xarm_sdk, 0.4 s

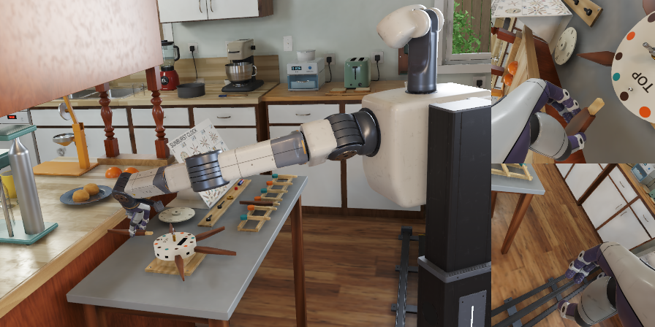R 499 -270 1016, 1 0 -100, 100 0 1, 33, tips 15 23 125, 23 70 126, 6 71 126, -10 40 66, -21 39 60. L 511 723 897, 21 29 -93, -81 58 0, 20, tips 14 -29 124, 24 -64 125, 6 -64 125, -10 -43 56, -22 -42 51. Base. Camera -1110 835 1593, 91 -28 -30, -31 -95 -8
right.set_servo_cartesian([499.4, -269.9, 1016.2, 179.7, 0.0, 90.1])
right.set_gripper_position(288)
right.move_thumb(14.6, 22.8, 124.6)
right.move_index(23.4, 70.1, 125.7)
right.move_middle(5.9, 70.5, 125.7)
right.move_ring(-9.8, 40.3, 65.9)
right.move_little(-21.5, 39.2, 59.7)
left.set_servo_cartesian([511.1, 722.8, 897.4, -179.9, 21.1, -125.5])
left.set_gripper_position(175)
left.move_thumb(14.5, -29.3, 124.0)
left.move_index(23.9, -64.2, 125.4)
left.move_middle(6.0, -64.0, 125.3)
left.move_ring(-9.9, -42.9, 55.9)
left.move_little(-21.9, -41.7, 50.8)
base.move(0.0, 0.0, 0.0)

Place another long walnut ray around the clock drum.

right.set_servo_cartesian([499.8, -269.9, 1016.0, 179.7, 0.0, 90.1])
right.set_gripper_position(293)
right.move_thumb(14.7, 22.6, 124.6)
right.move_middle(5.8, 70.4, 125.6)
right.move_ring(-9.8, 40.3, 66.1)
right.move_little(-21.3, 39.2, 59.7)
left.set_servo_cartesian([509.0, 728.2, 853.3, -180.1, 21.2, -125.5])
left.set_gripper_position(42)
left.move_thumb(15.3, -46.4, 119.0)
left.move_index(22.7, -55.9, 123.2)
left.move_middle(5.4, -54.5, 122.2)
left.move_ring(-10.0, -43.1, 55.8)
left.move_little(-21.5, -41.7, 50.7)
base.move(0.0, -0.1, 0.0)
